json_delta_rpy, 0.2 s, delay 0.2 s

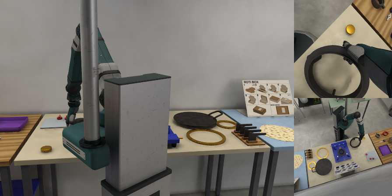R 450 -47 916, -35 -49 -80, 47 65 -60, 0, tips 55 100 78, 22 63 96, 5 55 87. Base. Camera -774 575 1464, 72 -65 -26, -67 -75 3

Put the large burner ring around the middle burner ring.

{"arm": {"position": {"x": -4.9, "y": -13.9, "z": 21.7}}}
